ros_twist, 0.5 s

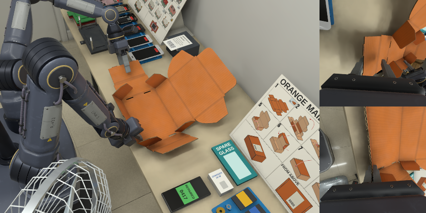R 395 -127 37, 53 13 -84, 85 -5 53, 3. L 479 190 79, 1 -55 -83, 3 -83 55, 51. Base. Camera 149 -735 977, 31 57 -76, 90 -44 3

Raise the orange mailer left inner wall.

right_twist: {linear: {x: 0.000, y: 0.000, z: 0.000}, angular: {x: 0.00, y: 0.00, z: 0.00}}
right_gripper: {position: 0.000}
left_twist: {linear: {x: 0.001, y: -0.038, z: 0.076}, angular: {x: 0.10, y: 0.00, z: 0.00}}
left_gripper: {position: 0.022}
cmd_vel: {linear: {x: 0.000, y: 0.000}, angular: {z: 0.000}}
